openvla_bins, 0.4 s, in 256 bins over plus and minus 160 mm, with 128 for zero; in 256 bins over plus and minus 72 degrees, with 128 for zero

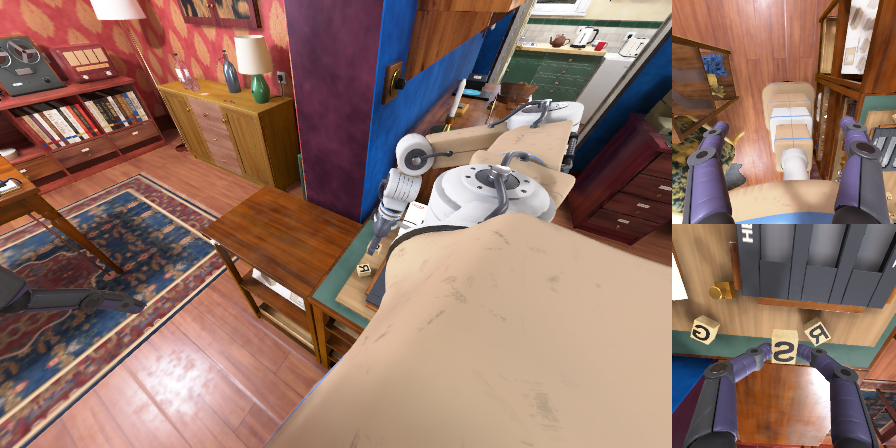R 117 65 675, -12 64 76, -49 63 -61, 23, tips 0 -20 145, 0 20 146. L -297 148 240, 0 71 71, 53 -60 60, 126, tips 0 75 146, 0 -74 147. Base. Head -58 45. Camera 613, 0 -70 -71

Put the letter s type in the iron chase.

108 151 105 128 74 73 17 128 128 128 128 128 128 128 128 128 128 128 128 255 128 128 128 128 128 128 128 128 128 128 128
